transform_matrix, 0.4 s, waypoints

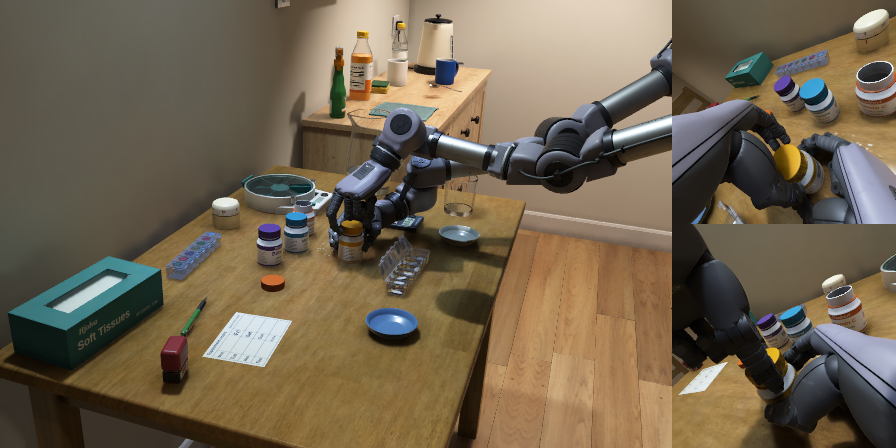R 714 131 35, 7 90 -42, 100 -8 0, 43, tips 15 17 124, 23 75 125, 5 76 125, -12 43 56, -28 40 51. L 713 131 79, 0 1 -100, -76 -65 0, 52, tips 15 -13 125, 24 -81 126, 5 -81 126, -11 -40 66, -27 -37 59. Base. Camera 458 1448 640, 20 -90 -39, -97 -23 3
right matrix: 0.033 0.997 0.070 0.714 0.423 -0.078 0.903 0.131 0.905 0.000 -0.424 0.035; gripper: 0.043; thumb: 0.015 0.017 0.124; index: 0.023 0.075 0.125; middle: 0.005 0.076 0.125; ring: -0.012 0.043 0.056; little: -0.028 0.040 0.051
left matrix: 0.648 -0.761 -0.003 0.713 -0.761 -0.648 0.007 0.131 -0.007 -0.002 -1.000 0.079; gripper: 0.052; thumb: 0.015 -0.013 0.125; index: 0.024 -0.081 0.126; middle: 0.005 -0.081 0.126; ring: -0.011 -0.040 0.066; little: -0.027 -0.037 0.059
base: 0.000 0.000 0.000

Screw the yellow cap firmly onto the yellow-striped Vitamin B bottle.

right matrix: 0.034 0.997 0.070 0.713 0.422 -0.078 0.903 0.132 0.906 -0.001 -0.424 0.035; gripper: 0.030; thumb: 0.019 0.056 0.112; index: 0.021 0.054 0.120; middle: 0.005 0.055 0.118; little: -0.028 0.041 0.051
left matrix: 0.648 -0.762 -0.003 0.714 -0.762 -0.648 0.007 0.132 -0.008 -0.002 -1.000 0.080; gripper: 0.045; thumb: 0.015 -0.018 0.125; index: 0.024 -0.077 0.126; middle: 0.005 -0.076 0.126; ring: -0.011 -0.040 0.065
base: 0.000 0.001 0.000
